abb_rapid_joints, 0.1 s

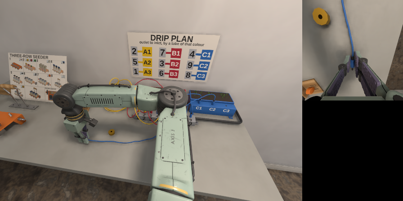R joints 6 97 -88 105 96 -86 11, 564 380 32, 0 8 -100, -100 4 0, 11. Torso joints 607. Base. Head 9 38. Camera 242 14 549, 78 12 -62, 16 -99 0
MoveAbsJ [5.7,96.9,-87.7,104.5,96.4,-86.1,11.1], vmax, fine, tool0;
g_MoveTo 11.1;
Set_torso [607.1];
Set_base [0.0,0.0,0.0];
Set_head [9.1,38.1];

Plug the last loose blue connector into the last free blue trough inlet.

MoveAbsJ [5.6,98.6,-84.7,103.6,98.8,-88.8,10.8], vmax, fine, tool0;
g_MoveTo 0.3;
Set_base [-0.1,-0.1,0.0];
